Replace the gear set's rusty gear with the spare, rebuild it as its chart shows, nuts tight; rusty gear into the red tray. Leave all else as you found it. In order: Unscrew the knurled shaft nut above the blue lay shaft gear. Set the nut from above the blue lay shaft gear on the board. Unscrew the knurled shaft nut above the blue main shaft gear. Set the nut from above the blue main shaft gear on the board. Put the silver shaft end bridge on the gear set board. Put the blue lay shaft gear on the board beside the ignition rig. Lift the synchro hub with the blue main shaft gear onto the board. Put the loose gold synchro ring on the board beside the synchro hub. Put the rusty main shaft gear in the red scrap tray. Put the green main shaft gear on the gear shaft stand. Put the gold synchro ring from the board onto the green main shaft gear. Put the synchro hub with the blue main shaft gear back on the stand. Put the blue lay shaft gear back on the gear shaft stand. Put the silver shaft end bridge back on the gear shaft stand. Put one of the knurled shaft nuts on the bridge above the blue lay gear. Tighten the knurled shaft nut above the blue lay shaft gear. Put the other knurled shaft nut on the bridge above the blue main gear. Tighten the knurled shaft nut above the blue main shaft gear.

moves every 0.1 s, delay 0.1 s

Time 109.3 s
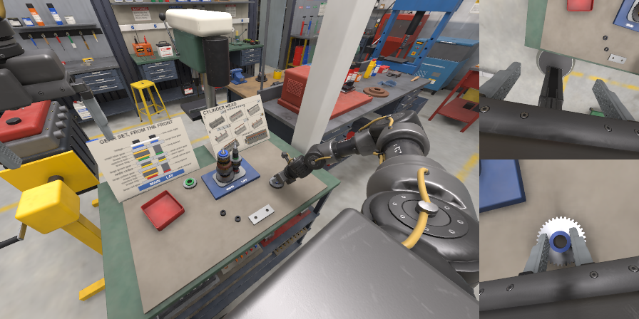C543 R548673397472586542583500556032e607567347 L432545303500600500582500558110e430468231 E465543

hold
hold
R499495500
R499485500
R498472500
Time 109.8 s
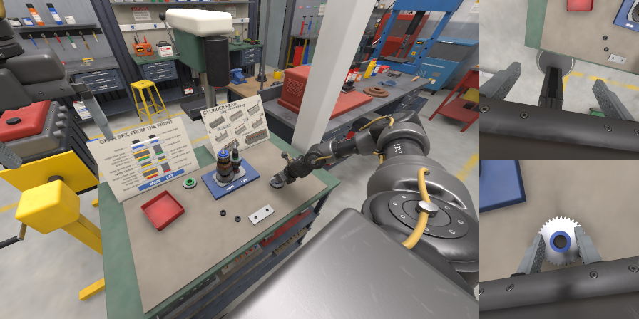C543 R548672397472586542583500556046e607567347 L432545303500600500582500558110e430468231 E465543

R497459499
R488455497
R473458494
R457465492499500499519e480489516
R445469490e469488525
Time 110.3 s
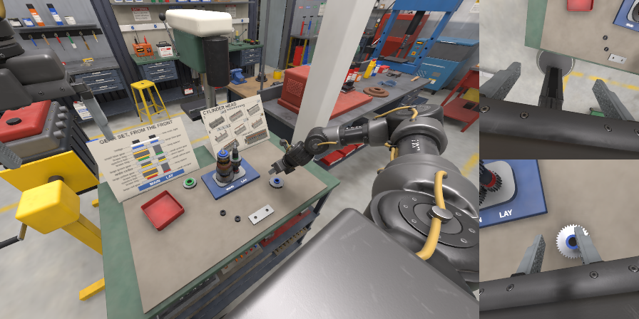C543 R541653396471586542583500556046e611561345 L432545303500600500582500558110e430468231 E465543

R438470489e458487529
R437472488500500500500e453489528
R437471488e447486527
R439471487e442482526
R443474489e442482521
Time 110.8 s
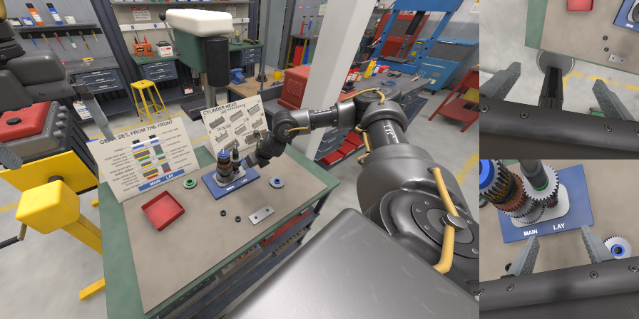C543 R510638389472586542583500556065e591555357 L432546303500600500582500558110e430468231 E465543

R448480494
R458492505
R466504517
R475514525
R480517527
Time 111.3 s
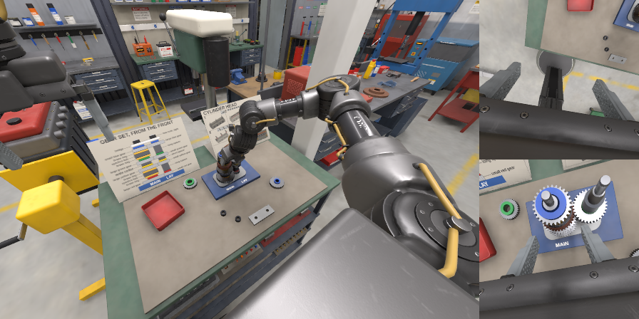C543 R488633392472587541583500556065e567550365 L432546303500600500582500558110e430468231 E465543

R485515524
R489512518
R492508512
R496504505
hold
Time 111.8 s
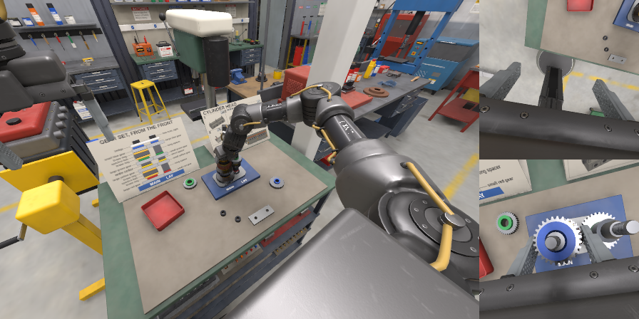C543 R481640401472587541583500556065e558555365 L432546303500600500582500558110e430468231 E465543

hold
hold
R501499500500500500460
R500499500500500500460
R500500500500500500460
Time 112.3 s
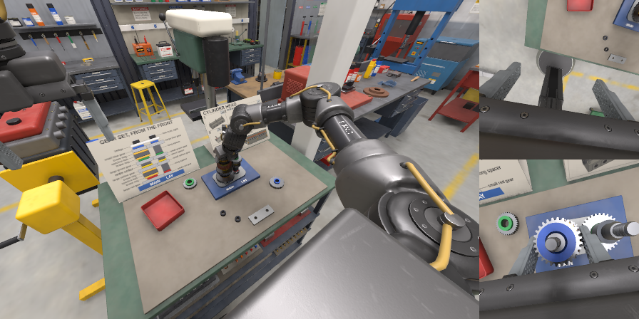C543 R481640401472587541583500556060e557555365 L432546303500600500582500558110e430468231 E465543

R500500500500500500490
R500496500500500500490
R500487500500500500490
R500476500
R500464500e501477500
R500458500
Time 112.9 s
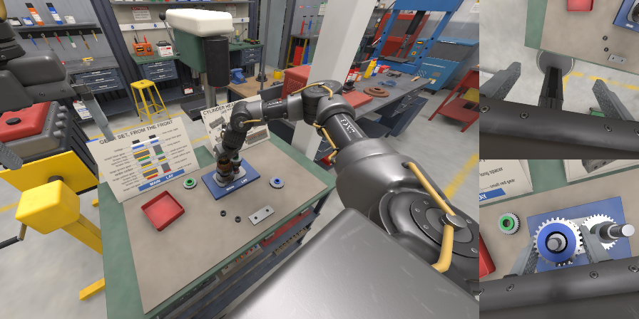C543 R481636401472587541583500556060e558553365 L432546303500600500582500558110e430468230 E465543

R500457500
R501460498501499500500
R503464494501498500500
R507474487500496500500
R512485477500495500500
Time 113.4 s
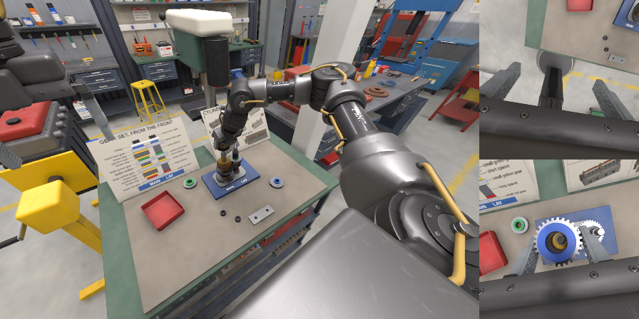C543 R482617400472587541582500557060e560542364 L432545303500600500582500558110e430468231 E465543

R519497466500494500500
R524506458500492500500
R525517458500490500500e531511495
R522530462500488500500e529517495
R518542469500488500500e526524495
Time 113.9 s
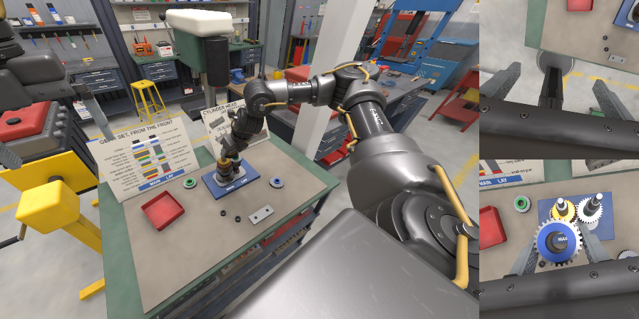C543 R491617384467587538574500567060e573543362 L432545303500600500582500558110e430468231 E465543

R513549476499488501500e521531496 Le500500499
R511552480499489500500e518533495
R510553481500489500500e516533495
R511553480500489501500e514534493 Le500500499
R511552481500490501500e514533492
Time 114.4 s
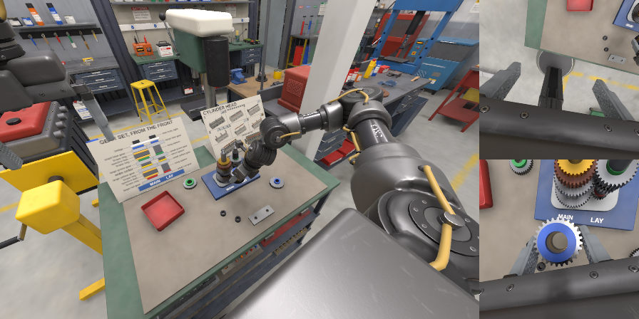C543 R498643372460587529559500581060e583558360 L432546303500600500582500558110e430468231 E465543

R509552484500490500500e507532493
R506550489501492500500e501529495
R503544494501494501500e497525496
R501533498500496501500
R500521499500497500500
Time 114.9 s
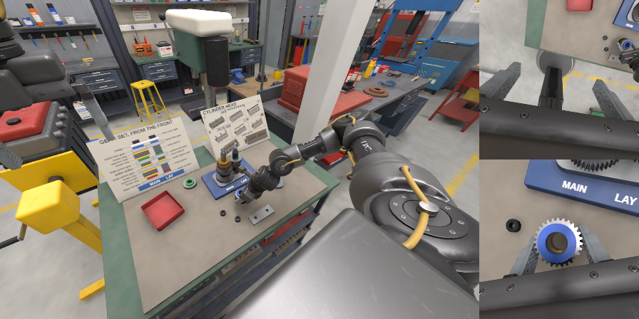C543 R502669365456587523546500589060e585573357 L432545303500600500582500558110e430468231 E465543

R500513499
R500507499
hold
R500499499
hold
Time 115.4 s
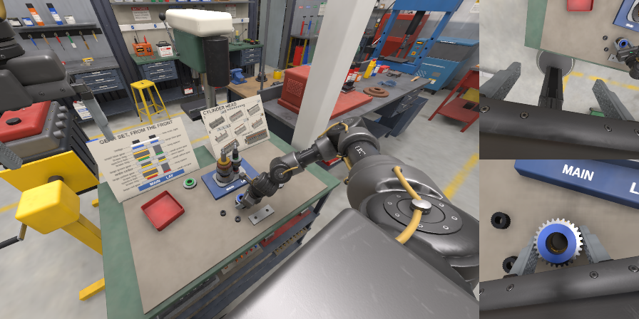C543 R502676366455587522544500590060e583577357 L432545303500600500582500558110e430468231 E465543

hold
R500501499500500501514
hold
hold
R500500500
